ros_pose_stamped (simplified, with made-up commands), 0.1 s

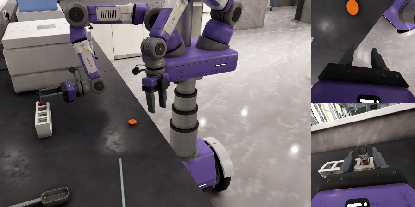R 33 -677 94, 5 -100 0, -100 -5 0, 52. L 293 -280 93, 13 1 -99, -41 91 -5, 50. Camera 1088 -599 588, -81 32 -49, 37 93 -1
right_pose: {position: {x: 0.0334, y: -0.6773, z: 0.0937}, orientation: {x: 0.513, y: -0.489, z: 0.512, w: 0.486}}
right_gripper: {position: 0.0522}
left_pose: {position: {x: 0.2933, y: -0.2797, z: 0.0927}, orientation: {x: -0.208, y: 0.976, z: -0.011, w: 0.066}}
left_gripper: {position: 0.0499}

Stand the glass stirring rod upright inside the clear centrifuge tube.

right_pose: {position: {x: 0.0368, y: -0.6357, z: 0.0988}, orientation: {x: 0.521, y: -0.486, z: 0.512, w: 0.480}}
left_pose: {position: {x: 0.3257, y: -0.2338, z: 0.1075}, orientation: {x: -0.160, y: 0.982, z: -0.013, w: 0.103}}
